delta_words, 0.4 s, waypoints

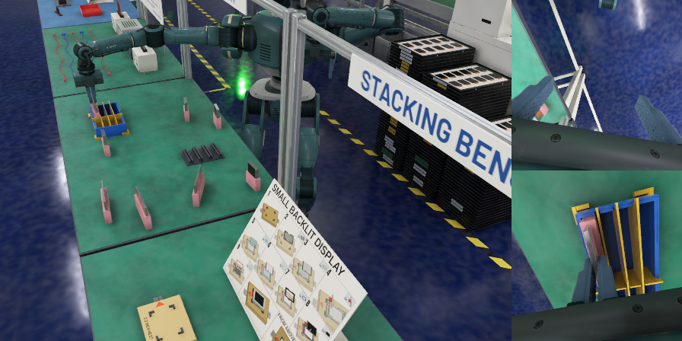R -681 856 1833, 0 100 0, 92 0 40, 5. L 206 648 1608, 0 100 0, 99 0 -11, 110. Base. Camera 960, 0 55 83, 100 0 0

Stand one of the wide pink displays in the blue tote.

R down 10 tipaway 0 close 5 L right 0 B500500500
